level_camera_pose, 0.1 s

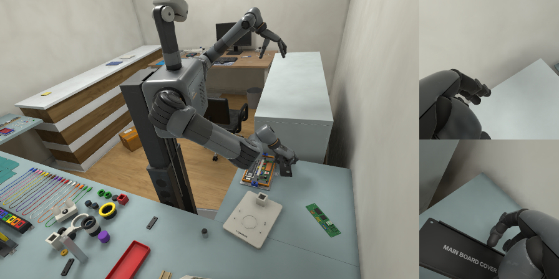R 297 811 845, -2 100 -1, 93 1 -36, 30, tips 16 15 111, 27 78 111, 6 45 63, -13 42 57. L 296 352 1209, 0 100 0, -98 0 21, 96, tips 17 13 122, 29 -106 123, 6 -107 125, -18 -107 121. Base. Camera 877, -7 58 81, 99 12 0
R574703461498600499593501464030t500500500i500500500m500500500r500500500 L574588552500600500402500521096t500500500i500500500m500500500r500500500 B500500500

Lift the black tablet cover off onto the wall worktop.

R581708460499600499596501473015t504530488i498472486m500500501r500499501
